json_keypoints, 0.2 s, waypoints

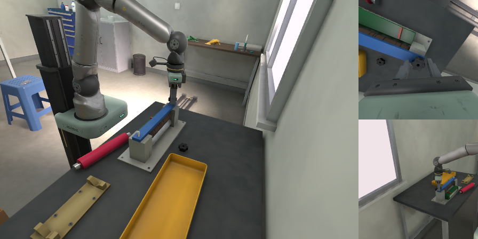R 479 37 930, 0 0 -100, -46 89 0, 47. Camera 738 -616 1270, -27 80 -53, 92 37 10
{"arm": {"points": [478.2, 36.8, 1050.0, 494.1, 7.0, 930.1, 463.2, 66.3, 929.9]}}

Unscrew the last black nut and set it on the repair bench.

{"arm": {"points": [478.3, 37.0, 1050.0, 478.6, 3.2, 930.1, 478.7, 70.1, 929.9]}}
